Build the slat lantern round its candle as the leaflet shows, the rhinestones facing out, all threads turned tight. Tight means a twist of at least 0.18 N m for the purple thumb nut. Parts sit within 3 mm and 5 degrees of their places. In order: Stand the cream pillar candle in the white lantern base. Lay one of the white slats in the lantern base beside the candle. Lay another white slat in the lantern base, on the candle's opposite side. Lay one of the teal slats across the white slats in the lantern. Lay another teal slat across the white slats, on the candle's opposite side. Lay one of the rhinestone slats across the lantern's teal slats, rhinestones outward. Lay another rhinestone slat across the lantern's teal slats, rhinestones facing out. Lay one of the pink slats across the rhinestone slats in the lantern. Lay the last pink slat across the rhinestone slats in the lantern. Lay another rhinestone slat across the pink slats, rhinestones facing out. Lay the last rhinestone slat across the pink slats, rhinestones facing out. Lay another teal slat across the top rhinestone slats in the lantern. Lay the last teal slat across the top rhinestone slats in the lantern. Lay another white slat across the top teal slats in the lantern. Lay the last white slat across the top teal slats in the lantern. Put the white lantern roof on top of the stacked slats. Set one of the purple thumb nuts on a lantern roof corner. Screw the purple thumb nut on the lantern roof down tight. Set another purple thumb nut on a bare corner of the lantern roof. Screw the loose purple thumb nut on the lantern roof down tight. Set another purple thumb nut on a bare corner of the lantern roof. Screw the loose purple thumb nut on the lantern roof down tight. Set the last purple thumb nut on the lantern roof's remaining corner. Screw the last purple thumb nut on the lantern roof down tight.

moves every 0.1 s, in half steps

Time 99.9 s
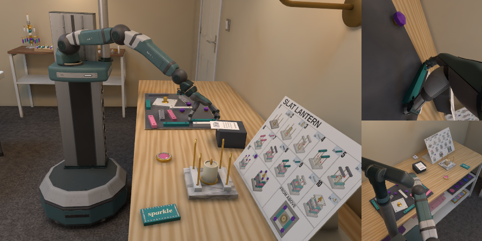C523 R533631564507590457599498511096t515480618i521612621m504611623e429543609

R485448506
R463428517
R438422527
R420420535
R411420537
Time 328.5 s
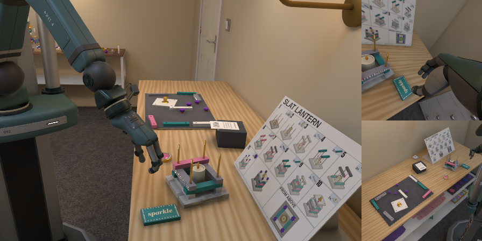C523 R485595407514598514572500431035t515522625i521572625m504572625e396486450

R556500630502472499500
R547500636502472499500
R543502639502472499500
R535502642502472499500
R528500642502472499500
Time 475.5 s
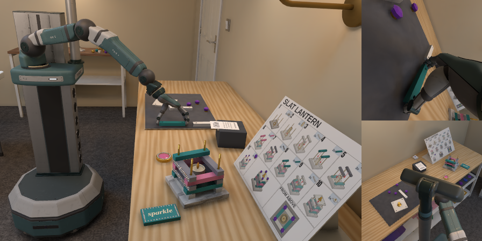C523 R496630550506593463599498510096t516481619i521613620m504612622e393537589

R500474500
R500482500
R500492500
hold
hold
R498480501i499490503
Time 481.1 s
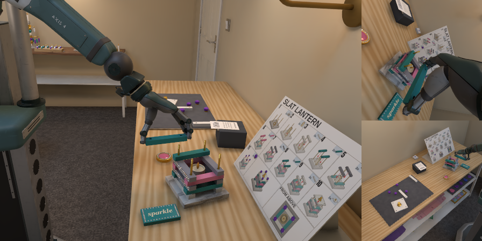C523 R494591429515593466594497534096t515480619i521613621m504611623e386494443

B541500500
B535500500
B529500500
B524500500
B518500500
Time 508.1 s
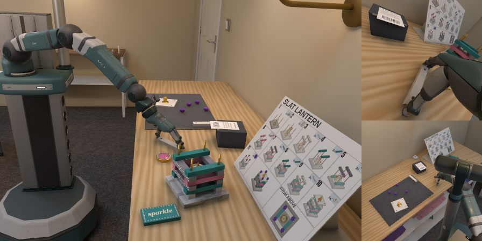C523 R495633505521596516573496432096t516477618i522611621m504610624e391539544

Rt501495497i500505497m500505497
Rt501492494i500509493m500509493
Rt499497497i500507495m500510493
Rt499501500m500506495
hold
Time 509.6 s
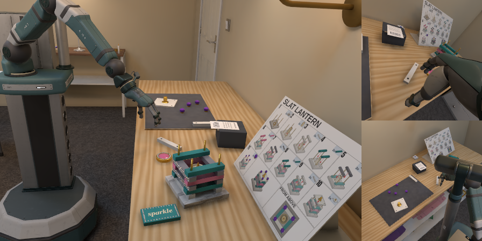C523 R472611514522596516573495432081t516495624i521592625m504590625e375506552

R446464524t500514500i500487500m500488500
R469480515501500502500i500488500m500488500
R489494505t500512500i500488500m500488500
Rt500512500i500495500m500495500
Rt500512500i500495500m500496500
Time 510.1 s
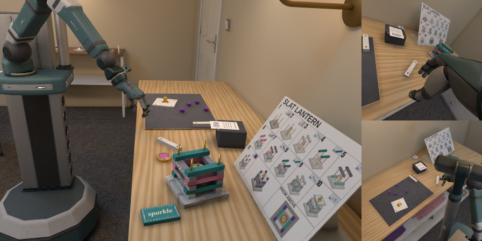C523 R464606517521596516573495432047t515511624i521574625m504573625e369500554

Rt500511500
Rt500501500i500496500m500497500
Rt500503500i500499500m500499500
Ri500498500m500499500
Rt500508499i500496499m500498499 B504500500
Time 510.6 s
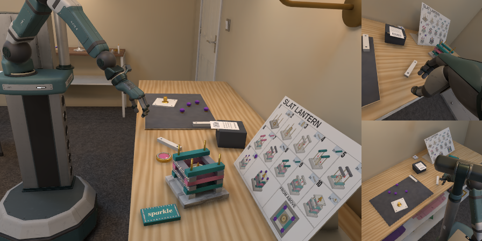C523 R464606517521596516573495432034t515521624i521570625m504571625e369500554

Rt500501500i500501500m500501500 B511500500
B519500500
B525500500
B532500500
B538500500
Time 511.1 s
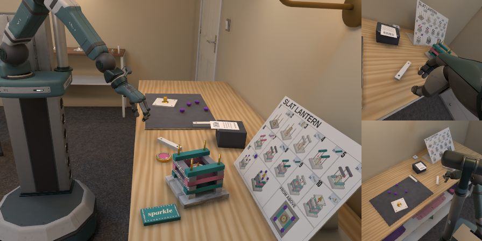C523 R466606505521596516573495432035t515522624i521571625m504572625e371500543

B545500500
B550500499
B555500499
B559500500
B564500500
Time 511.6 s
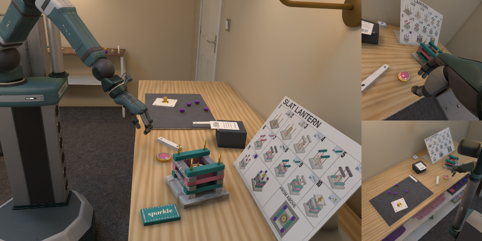C523 R471606476521596516573495432035t515522624i521572625m504572625e376500516

B567500500
B569500500
B571500500
B572500500
B573500500
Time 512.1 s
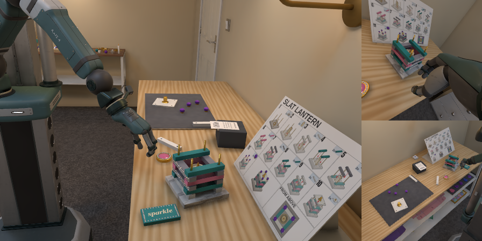C523 R478606438521596516573496432035t515522624i521572625m504572625e382500479

B572500500
B571500500
B569500499
B567500499
B564500500
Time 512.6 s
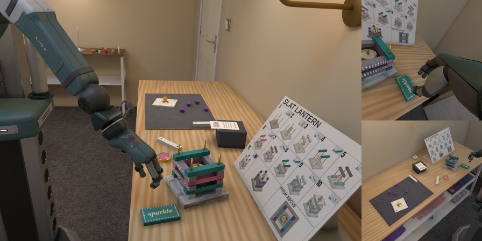C523 R484606400521596516573496432035t515522624i521572625m504572625e389500441

B559500500
B555500500
B550500500
B545500500
B538500500
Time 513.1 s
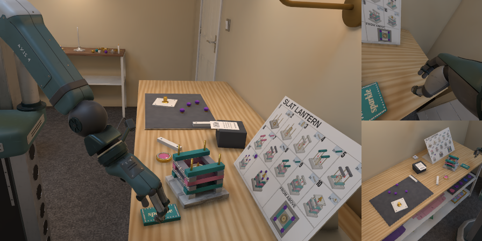C523 R489606373521596516573496432035t515522624i521572625m504572625e394500413

B532500500
B525500500
B518500500
B511500500
B504500501
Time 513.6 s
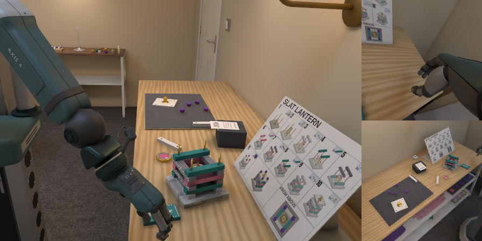C523 R491606363521596516573496432035t515522624i521572625m504572625e396500400

B500500510
B499500527
R501500502 B500500544
R501500502 B500500557
B500500564
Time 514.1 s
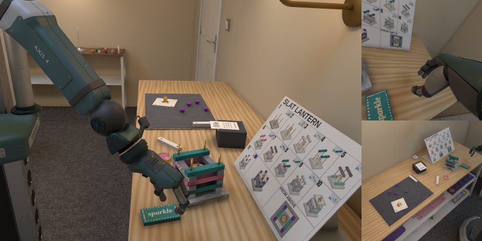C523 R500606385519596519582496443035t515522624i521572625m504572625e400500407

B500500567
R500500500 B500500564
R500500500 B500500555
B500500542
B500500526
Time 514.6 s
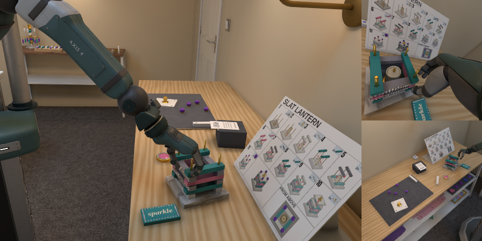C523 R508606419514596522592496460035t515522624i521572625m504572625e406500421

R499500498
R499500496
hold
hold
hold
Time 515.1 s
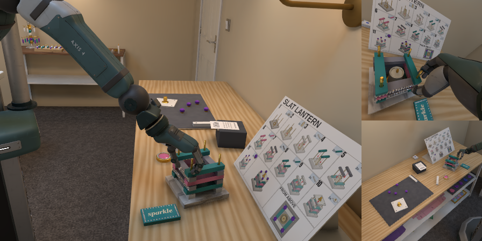C523 R508606419514596522592495461035t515522624i521572625m504572625e406500422

R500476500
R500454503500498500500
R500444524496490501500
R502448550491480501500
R504464585486468500500
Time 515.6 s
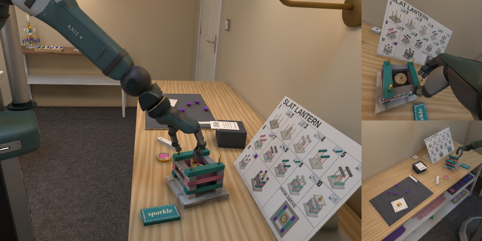C523 R508595425512597520595495468035t515522624i521572625m504572625e401496424

R504482615481458501500
R498494632480452502500
R493498635478450501500
R486500635479450498500
R479500636479450498500
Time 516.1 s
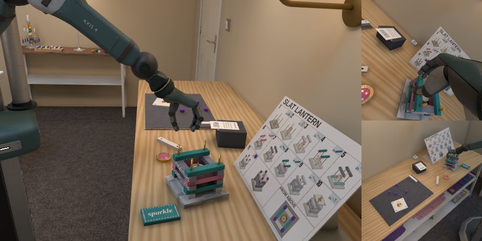C523 R506593460507600502598493517035t515522624i521572625m504572625e401496435

R471500636480450497500
R467500634479450495500
R461500631479450495500
R455504630481452494500
R453516624483454493500
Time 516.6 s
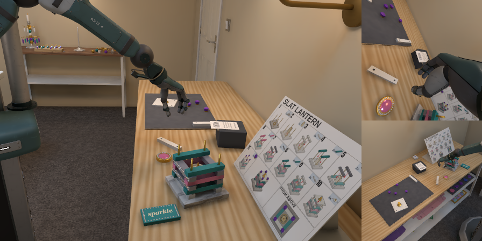C523 R497594494514598487580496560035t515522624i521572625m504572625e399498448

R454536611484458494500
R466568576489472495500
R482592537496486498500
R492596513
R496584505
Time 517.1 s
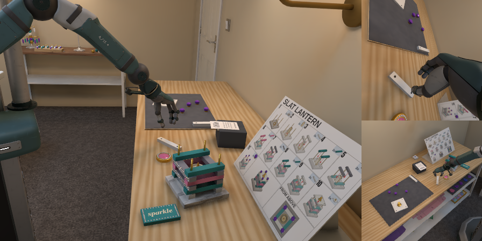C523 R492614507519597483567499574035t515522624i521572625m504572625e404506458

R497568502
R498552501
R499528498
hold
hold
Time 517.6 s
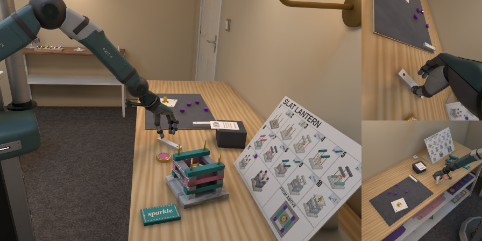C523 R491623507519597484567499574035t515522624i521572625m504572625e408512460

hold
R501522502
R500544503
R500546503
R500534500
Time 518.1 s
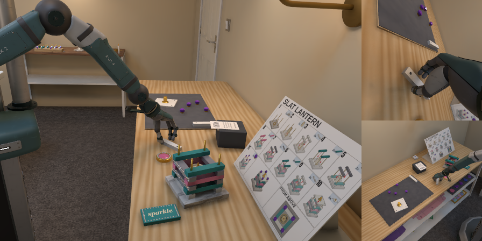C523 R491631508519597484567499574035t515522624i521572625m504572625e411516462

R500518500
hold
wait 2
Rt500505500i500496500m500495500
hold
Ri500495500m500495500
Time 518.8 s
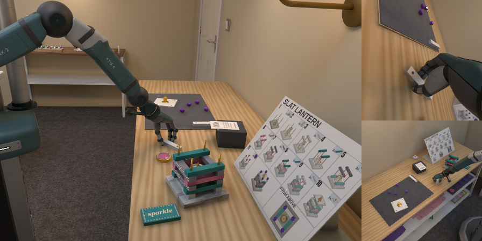C523 R491633508519597484567499574027t515526624i521568625m504568625e411517462

Rt500504500i500495500m500495500
Rt500504500i500495500m500495500
Rt500504500i500495500m500495500
Rt500504500i500495500m500495500
Rt500499500i500494500m500500499
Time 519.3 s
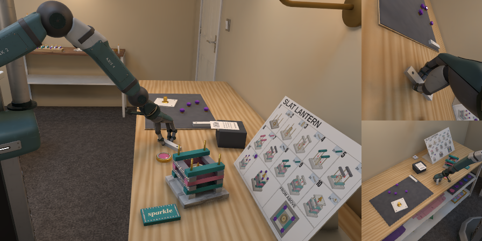C523 R491632508519597484567499574019t516529625i521563626m504562626e411517462

Rt500504499i500497499m500498499
Rt500512497i500494498m500496498
Rt501519494i500491496m500494498
Rt502519494i500489496m500494498
Rt502519494i499488496m500493497
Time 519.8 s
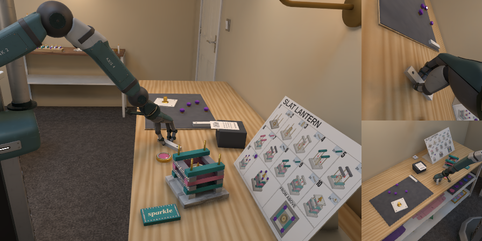C523 R491633508519597484567499574017t516530624i521562625m504562625e411517462

hold
Rm501492497
hold
hold
R499476498
R498448497
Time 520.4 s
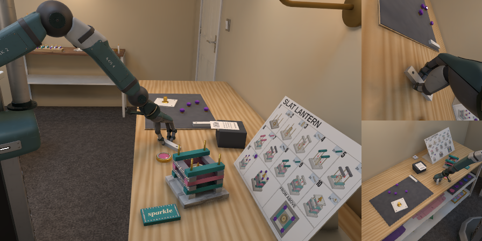C523 R491631508519597484567499574016t516530624i520562625m504562625e411516462

R491428494
R487420492
R484422492
R483434490
R490460493
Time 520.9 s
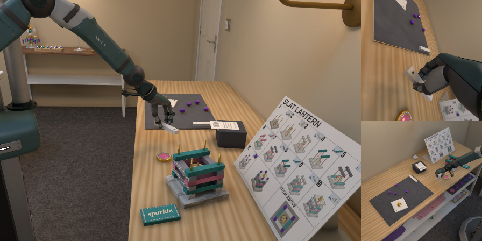C523 R488611506519597484567499574016t516530624i520562625m504562625e402503457

R496486498
hold
hold
B501500499
B508500489
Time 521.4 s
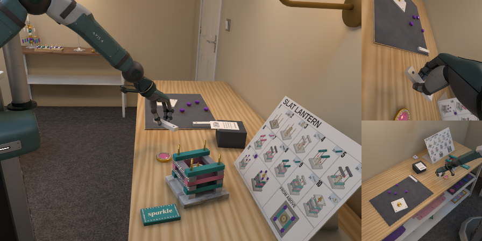C523 R487610505519597484567499574016t516530624i520562625m504562625e401502456

B519500473
R503500493 B527499460
R503500493 B527499460
B519499473
hold
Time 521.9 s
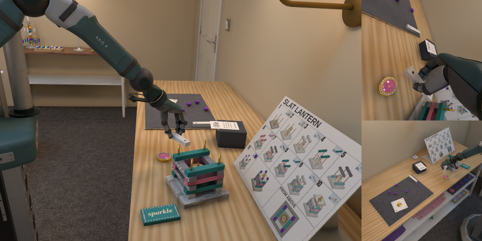C523 R500610477517597482576499565016t516530624i520562625m504562625e408502439

R497500507
hold
hold
hold
hold
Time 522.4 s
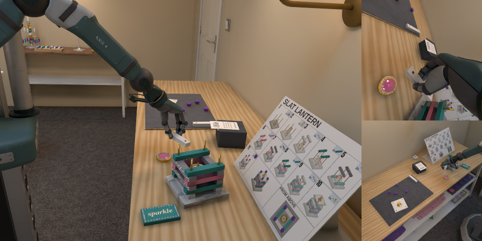C523 R499610478517597482575499566016t516530624i520562625m504562625e408502439

R501476494
R503452480500504500500
R507448451500508500500
R510456421498512501500
R517462400498516501500
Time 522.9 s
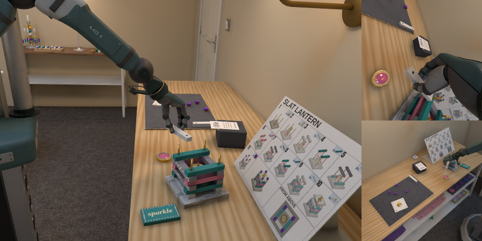C523 R501600468516597480579499561016t516530624i520562625m504562625e404497434

R517468390498520501500
R517472392498520501500
R515474401498516501500
R513480412498514501500
R513488425498512501500
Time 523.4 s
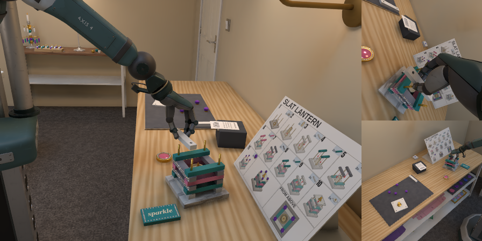C523 R505593442512597477588501548016t516530624i520562625m504562625e401493424

R509506447500508500500
R505520469500504500500
R501516484500502500500t500518494i500489496
hold
hold
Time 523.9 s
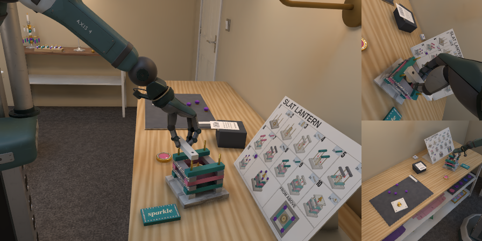C523 R506595434510597477590501544016t515530624i521562625m504562625e403494422

hold
R500502500502502499500
R502502499
R502502499502502499500
hold
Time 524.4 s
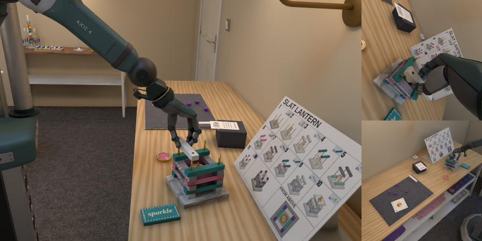C523 R506595434511597477590500543016t515530624i521561625m504562625e403494422

hold
hold
R498500501500500497500
R498502501502502496500
hold
hold
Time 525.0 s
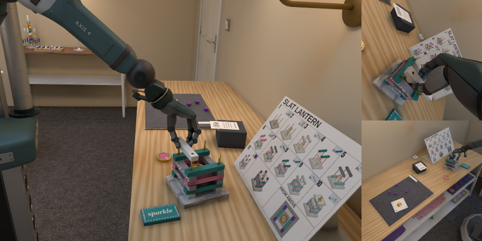C523 R506596434512597478591498542016t515530624i521561625m504562625e403494422

hold
R499502498
R499504498501500502500
R499506498t502519494
R500506500
R500508500500500500500
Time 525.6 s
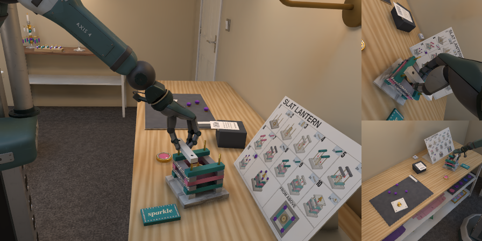C523 R506597434512597478591498541016t516530624i521562625m505562625e404495422

R500510500
R500508500
hold
hold
hold
R499516498
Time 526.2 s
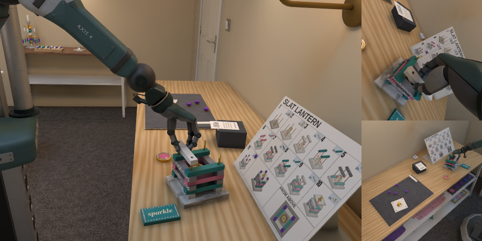C523 R506599434512597478591498541016t516530624i521562625m505562625e404495422

R499532498
R500534500
R500526500
R500514500
hold
